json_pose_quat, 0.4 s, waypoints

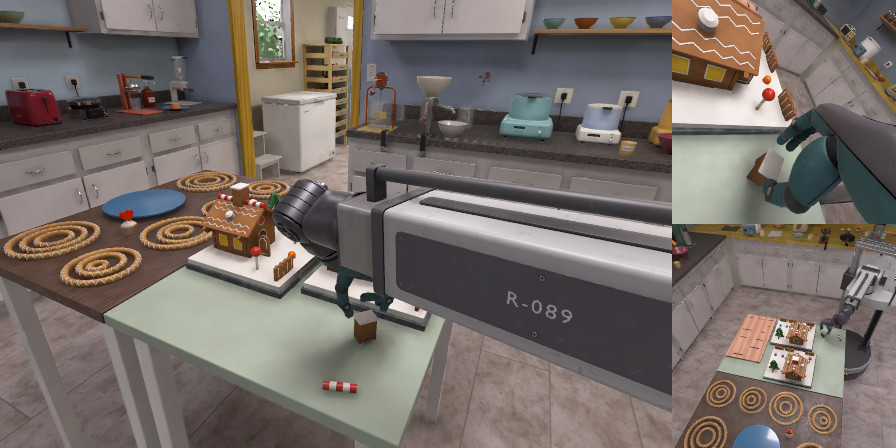R 542 -96 52, 0 -1 -100, -34 -94 1, 47, tips 15 17 122, 24 78 123, 6 79 123, -9 31 78, -18 33 70. Base. Camera 186 314 452, 66 -63 -41, -68 -73 1
{"arm": {"position": [0.542, -0.096, 0.052], "rotation": [0.003, 0.985, -0.173, 0.000], "gripper": 0.047, "thumb": [0.015, 0.017, 0.122], "index": [0.024, 0.078, 0.123], "middle": [0.006, 0.079, 0.123], "ring": [-0.009, 0.031, 0.078], "little": [-0.018, 0.033, 0.070]}, "base": [0.000, 0.000, 0.000]}

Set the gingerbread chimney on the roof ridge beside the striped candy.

{"arm": {"position": [0.542, -0.096, 0.037], "rotation": [0.003, 0.984, -0.178, 0.000], "gripper": 0.040, "thumb": [0.015, 0.021, 0.122], "index": [0.024, 0.076, 0.123], "middle": [0.006, 0.076, 0.123], "ring": [-0.008, 0.031, 0.077], "little": [-0.018, 0.032, 0.070]}}
